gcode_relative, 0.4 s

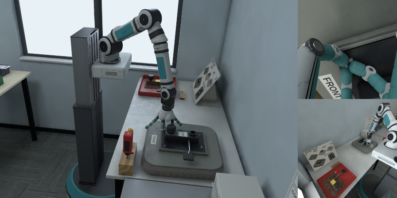R 435 -251 87, 0 0 -100, 28 -96 0, 7, tips 0 -11 133, 109 -35 133, 7 9 133, -9 10 133, -105 -34 136. Base. Camera 393 -1548 948, -4 89 -45, 100 8 5

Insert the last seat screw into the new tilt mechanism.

G91 G1 X-2.3 Y-2.2 Z-3.4 A0.0 B0.0 C0.0 S4.5
